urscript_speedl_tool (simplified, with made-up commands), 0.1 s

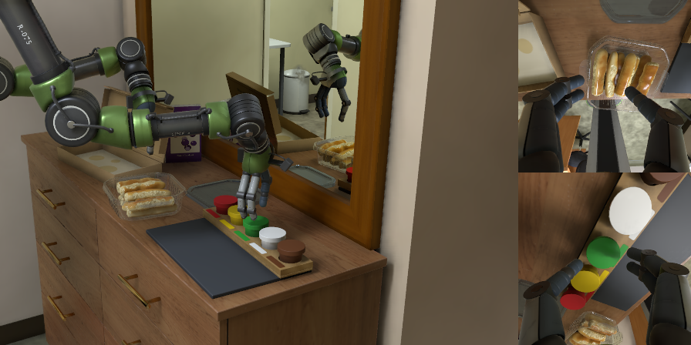R 4 593 1423, -1 100 -2, -40 -2 -92, 63, tips 0 -40 145, 12 39 146, -12 40 147. L -288 536 1693, 2 100 -3, 47 -4 -88, 58, tips 0 38 146, 12 -37 146, -12 -37 147. Base. Camera 1588, 1 34 94, 100 -2 0

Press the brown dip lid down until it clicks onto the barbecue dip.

right: speedl(in_tool([0.000, 0.000, 0.000, 0.00, 0.00, 0.00]), a=5)
right: rq_move(126)
right: set_thumb([0.000, 0.000, 0.000])
right: set_index([0.000, 0.000, 0.000])
right: set_middle([0.000, 0.000, 0.000])
left: speedl(in_tool([0.000, 0.000, 0.000, 0.00, 0.00, 0.00]), a=5)
left: rq_move(137)
left: set_thumb([0.000, 0.000, 0.000])
left: set_index([0.000, 0.000, 0.000])
left: set_middle([0.000, 0.000, 0.000])
set_base([0.000, 0.000, 0.00])
